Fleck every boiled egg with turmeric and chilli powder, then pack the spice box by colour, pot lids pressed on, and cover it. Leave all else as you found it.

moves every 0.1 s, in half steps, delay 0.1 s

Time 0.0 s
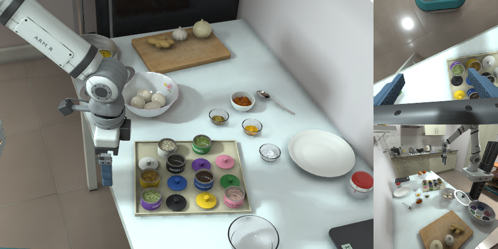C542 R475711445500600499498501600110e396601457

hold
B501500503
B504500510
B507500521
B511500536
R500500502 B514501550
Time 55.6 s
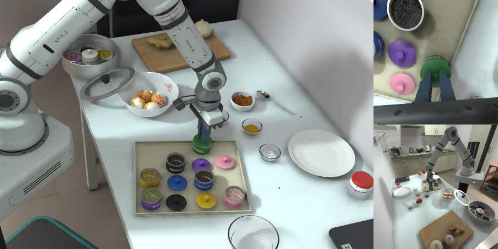C542 R531760521500600500452500588012e476626508

R498536500
R498526500
R498506500
R498482500
R498452500
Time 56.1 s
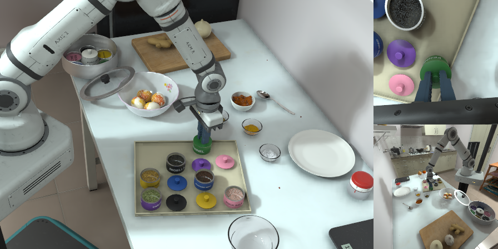C542 R531761521500600500452500588013e476627508

R498426498
R500430498
R500448500
R500472502
R500490500
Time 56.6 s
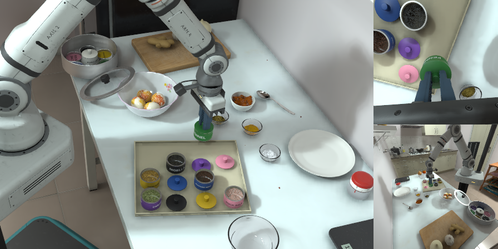C542 R531746520500600500452500588013e468619506

R500498500
hold
hold
hold
hold
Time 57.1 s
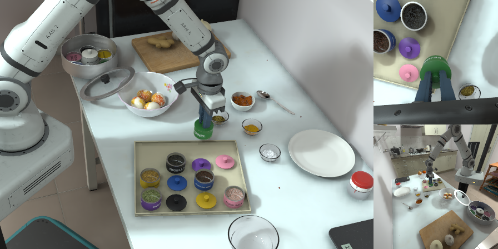C542 R531745521500600500452500588013e468619506

R481482523
R460464546
R444454564
R439458571
R436470577
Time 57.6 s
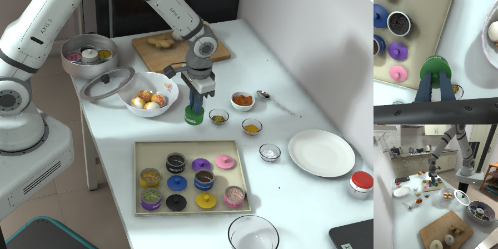C542 R522738531500600500452501588013e460614509

R430482582
R428492582
R430498582
R430500582
R430500582
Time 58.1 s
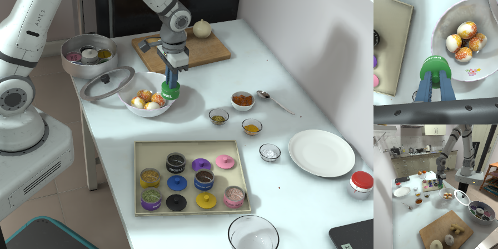C542 R504734553500600499452501588013e448609517

R430500582
R430498584
R430498584
R430498582
R430500582
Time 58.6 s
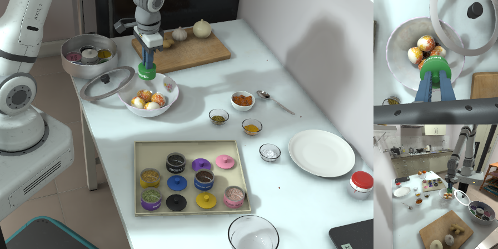C542 R485734575500600499452501588013e440609526

R430500584
R430500584
R430500582
R430502582
R432506582
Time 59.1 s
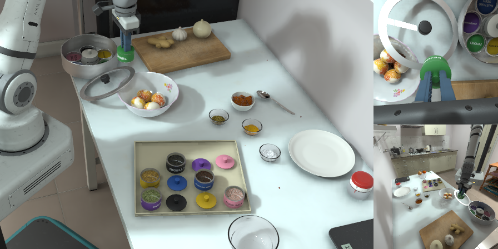C542 R466735597501600500452501588013e433611537

R434522579
R437534575
R446540566
R456538552
R476524529
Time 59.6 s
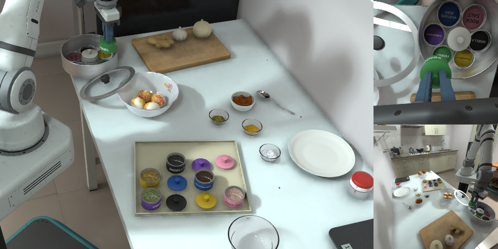C542 R449742616500600500452501588013e427618551

hold
hold
hold
hold
R502526500
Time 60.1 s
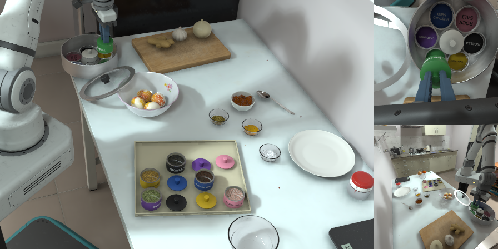C542 R447744619500600500452500588013e426620554

R502554500
R502564500
R500554500
R500536498
R500524500
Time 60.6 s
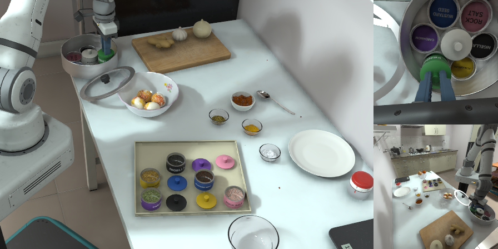C542 R448757619500600500452500588013e428626560

R500518500
R500514500
R500508500
hold
hold
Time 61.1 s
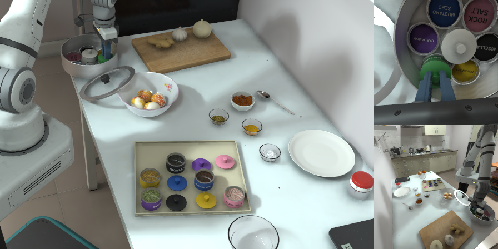C542 R448761619500600500452500588013e429629563

R500502500500500500513
hold
hold
hold
hold
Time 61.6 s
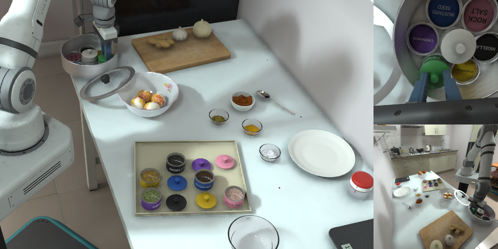C542 R448761619500600500452500588025e429629563

R500502498
R500484498
R500450498
R503418494500498500505
R508404485
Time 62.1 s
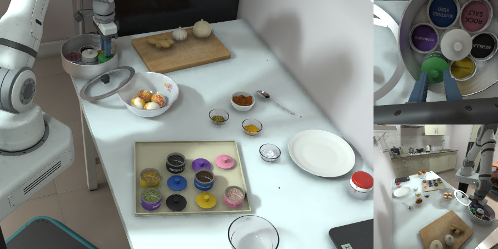C542 R448754619500600500452500588026e428626561

R521424463
R537460432
R551490411
R556500404
R556502404
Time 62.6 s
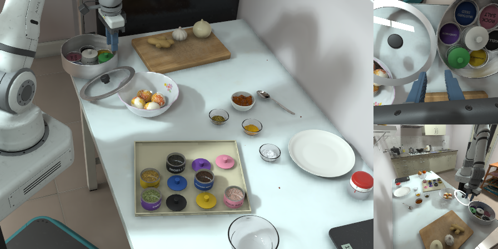C542 R457741603500600500452500588031e429615546

R554502404
R554502404
R554500406
R554500404
R554500404
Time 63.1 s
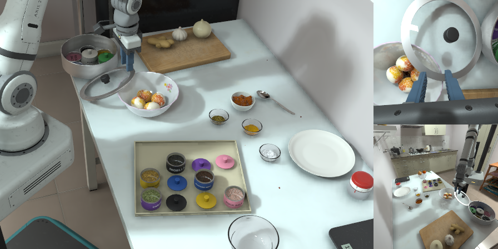C542 R470742580500600500452500587031e435610533

R554502406
R556502406
R556502406
R556500406
R554500406
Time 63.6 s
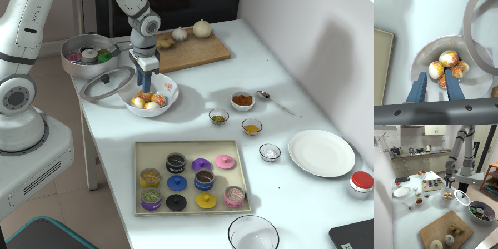C542 R486742552500600500452499588031e442607521

R556500406
R556502406
R556502406
R556500406
R558500406
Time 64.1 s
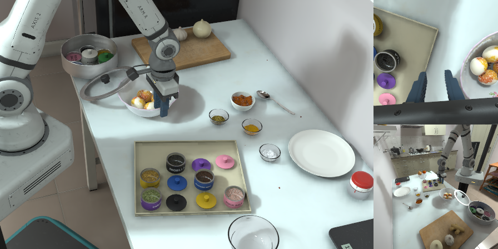C542 R501742527500600500452499587031e449607509

R558502404
R558502406
R556500406
R556500406
R556508406
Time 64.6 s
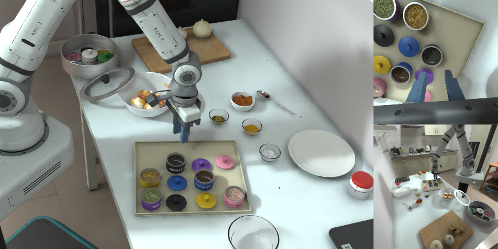C542 R516743501500600500452499588031e457610498

R556518406
R555532410
R549548417
R543558428
R537556441
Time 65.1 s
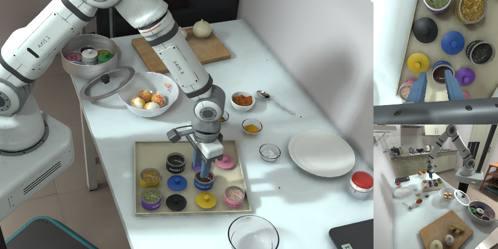C542 R529751477499600500452499588031e469619486

R525540460
R512518482
R503504496500500498500
R500498500
hold
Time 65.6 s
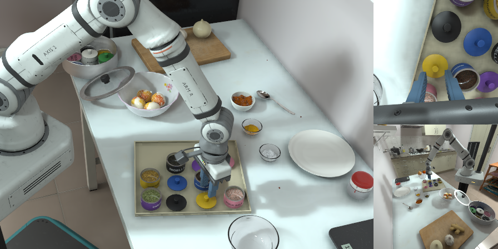C542 R534758470500600500452500587031e476626480

R500510500
R502528500
R502540498
R500542498
R500530500
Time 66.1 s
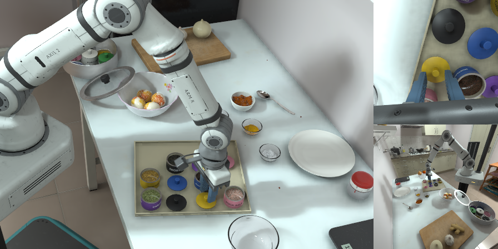C542 R534764470500600500452500587031e479629480

R500514500
hold
hold
R500500500500500500470
hold
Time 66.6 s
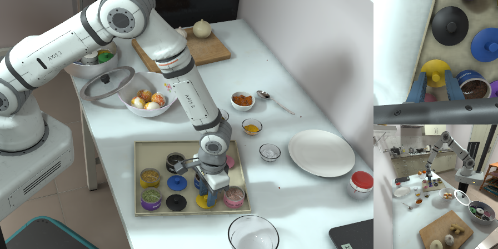C542 R534767470500600500452500587031e481631479

hold
hold
hold
hold
R498482500
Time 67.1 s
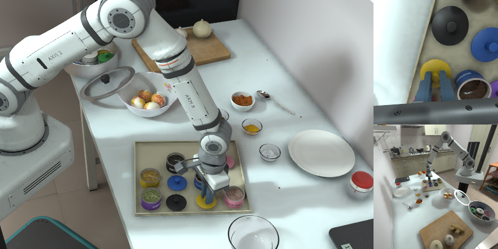C542 R534767470500600500452500587012e481631479

R498454500
R494430503
R485418506
R463430513
R435462525
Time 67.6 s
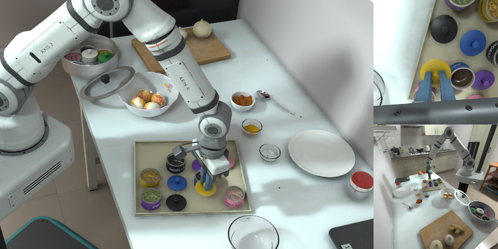C542 R532752471501600500452500587012e473623481

R415488531
R410498534
R408500534
R408500534
R415500531
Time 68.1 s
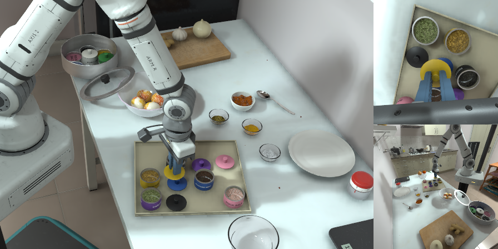C542 R509749479501600500452500587012e460612485

R427500528
R450500519
R477498509
hold
hold
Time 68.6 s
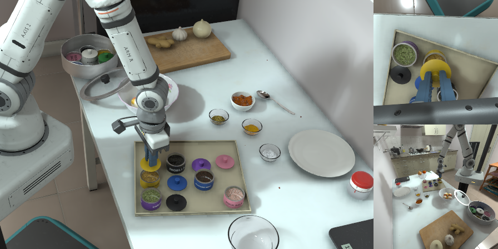C542 R495749484500600500452500587012e451607488

R500528498
R499554496
R502554498
R502536500
R500530500
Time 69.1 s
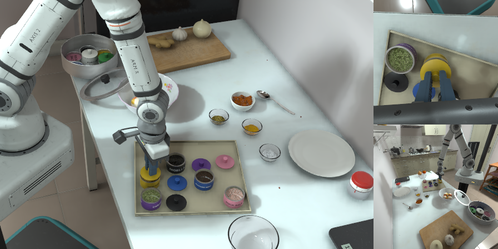C542 R496758484500600500452500587012e459612487

R500534500
R500528500
R500518500
R500486500
R500450500
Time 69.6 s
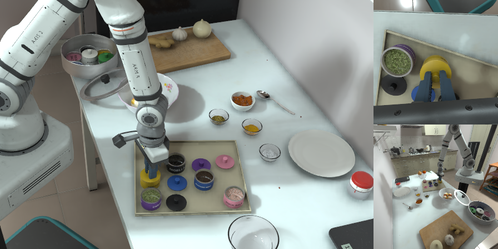C542 R496761484501600500452500587013e463614487

R500420500
R498418500
R500450500
hold
R500498500
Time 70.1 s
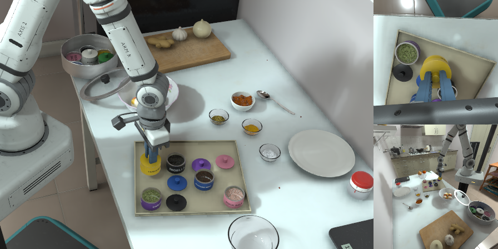C542 R495745484500600500452500587013e448606488

hold
R499496504
R490480530
R480464559
R470456581
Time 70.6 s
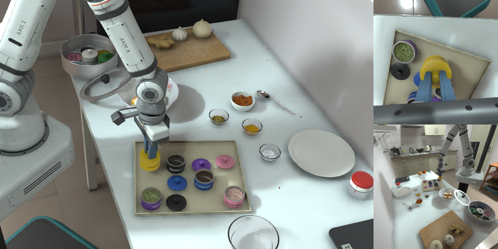C542 R495744486500600500452500588013e446605490

R468458591
R467470599
R464484606
R462494608
R464498608
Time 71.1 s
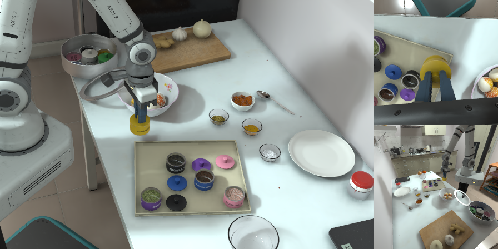C542 R485735514501600499452501587013e432600499

R464500606
R464500608
R464500608
R462500608
R462500608
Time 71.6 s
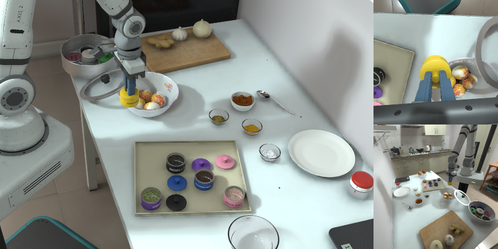C542 R475734542501600499452501587013e429600508

R464500608
R464500608
R464500608
R464500608
R464502610
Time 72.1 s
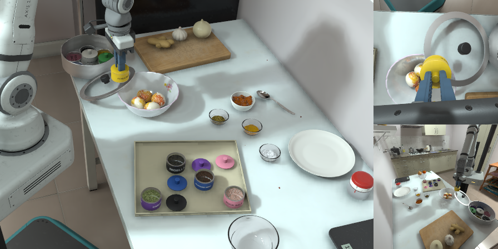C542 R465734571501600500452501587013e429603521

R464502610500500502500
R464500610
R464500608
R464500608
R464502608
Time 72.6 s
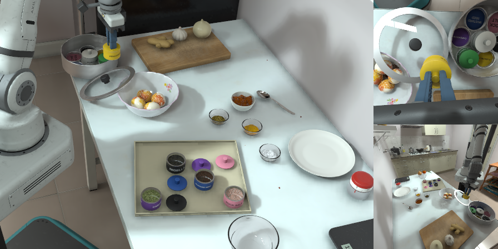C542 R456734597500600499452501587013e427609537

R464506608
R466520605
R467534599
R473542584
R479540567
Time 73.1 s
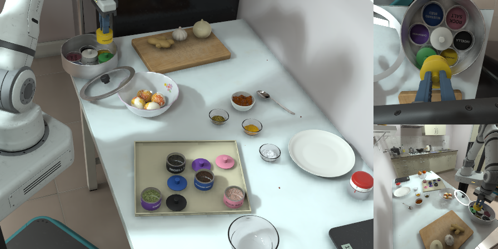C542 R446740627500600499452501588013e425621555

R487526538
hold
hold
hold
hold
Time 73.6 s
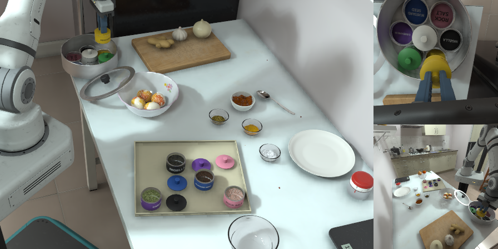C542 R443744634500600500452500588013e424627563

R502526500
R502552500
R502562500
R500554500
R500538498
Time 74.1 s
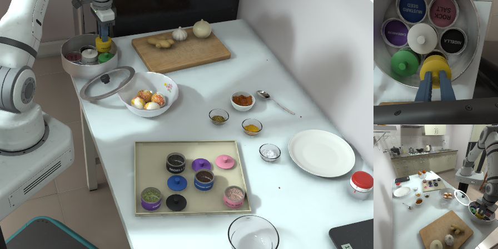C542 R444755634500600500452500588013e426632566

R500524500
R500516500
R500514500
R500508500
hold
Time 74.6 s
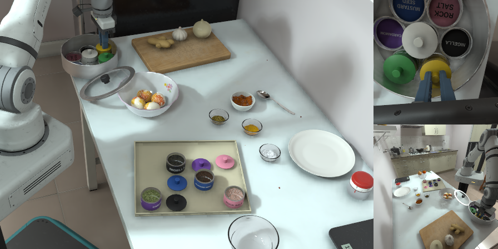C542 R444761634500600500452500588013e426636570

hold
R500502500500500500513
hold
hold
hold
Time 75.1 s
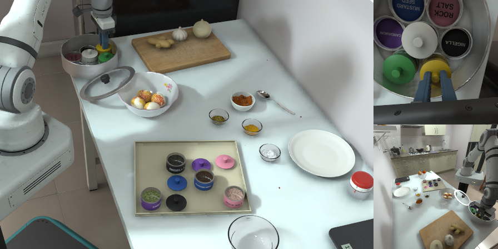C542 R444761634500600500452500588019e426636570

R500502498
hold
R500482498
R500446498
R503414492500500500505
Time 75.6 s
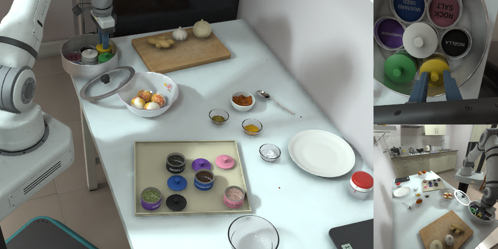C542 R444758634500600500452500588026e426635569

R509404477
R520426451
R534464421
R541492400
R544502393
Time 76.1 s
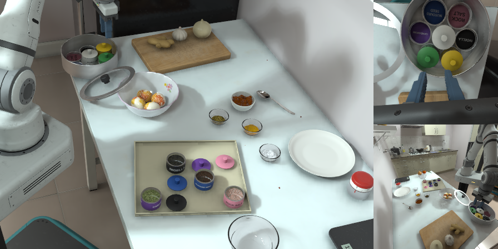C542 R449741621500600500452500588031e426621556

R544502393
R544502393
R544500393
R544500393
R543502395
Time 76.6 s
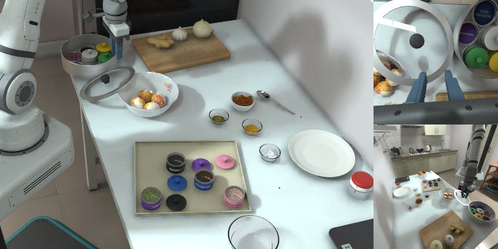C542 R461742593500600500452500587031e431612540

R543502395
R545502395
R544500393
R544500393
R545502395
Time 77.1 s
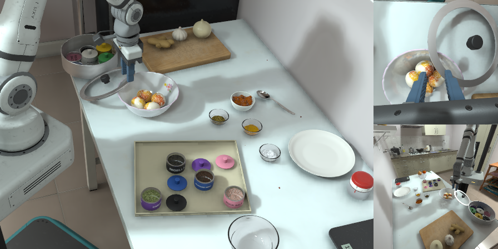C542 R473742564500600500452500587031e436607526

R545502395
R547500395
R546500393
R546502393
R545502395
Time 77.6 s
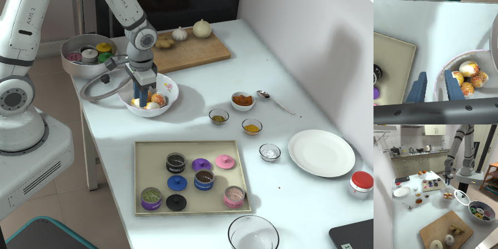C542 R485742536500600500452499587031e440605513

R547502395
R547500395
R546500393
R546500393
R549502395
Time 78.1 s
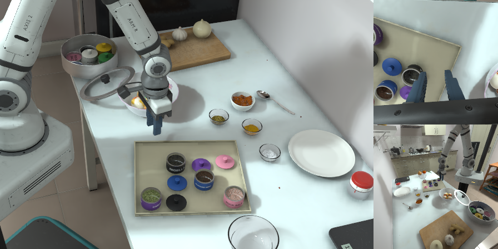C542 R497743507500600500452499587031e446605500

R549506395
R549514395
R545530399
R542548406
R537558416
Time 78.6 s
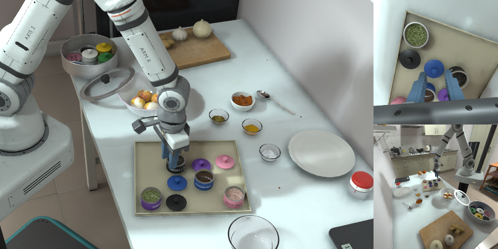C542 R508747480499600500452499587031e455610487

R533560429
R524544452
R513522478
hold
hold
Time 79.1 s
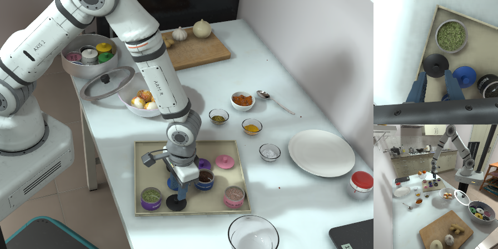C542 R514758467500600500451500587031e467619478

hold
R498518500
R496536501
R498542500
R500536500
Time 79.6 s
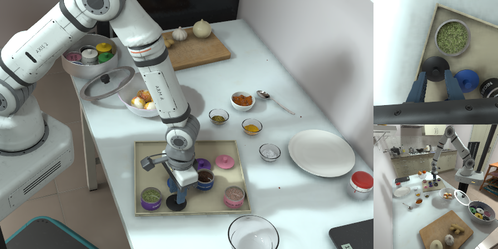C542 R514763467500600500451500587031e470621477

R500522500
hold
hold
R500500500500500500470
hold
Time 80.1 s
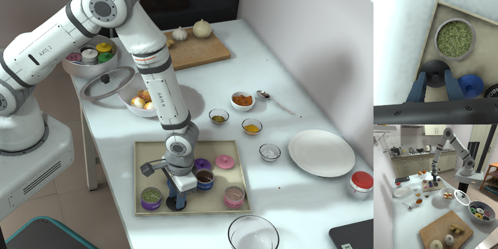C542 R514767467500600500452500587031e473624477

hold
hold
hold
hold
R500494500
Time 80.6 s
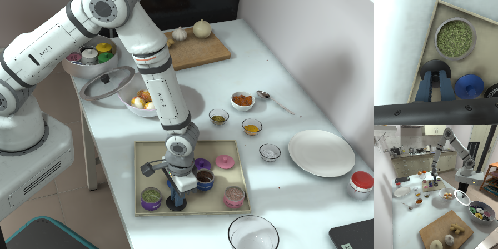C542 R514767467500600500451500587012e473624476

R500466500
R498436502
R498418514
R499420534
R498448565
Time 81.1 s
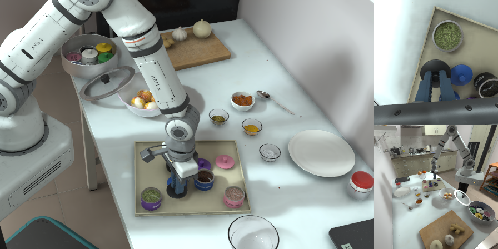C542 R514753469500600500452500588012e466617479

R498480589
R497498601
R497500601502500500500
R498500589
R498500573
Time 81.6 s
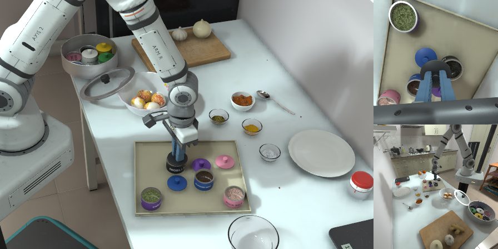C542 R513749493500600499452501588012e460613492

R500500542
hold
R500500500
hold
R500504500
